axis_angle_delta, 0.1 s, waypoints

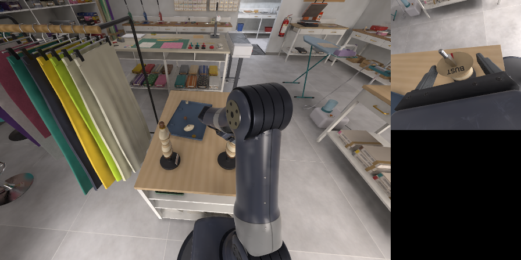R 527 0 993, 17 -69 -70, -97 -25 0, 97. Base. Head 6 45. Camera 22 162 1534, 70 7 -71, 10 -100 0

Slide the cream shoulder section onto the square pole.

position: -0.5 2.6 1.2; rotation: -0.25 -0.44 0.86 0.4
base: 0.0 0.0 -0.1
head: -0.4 0.0
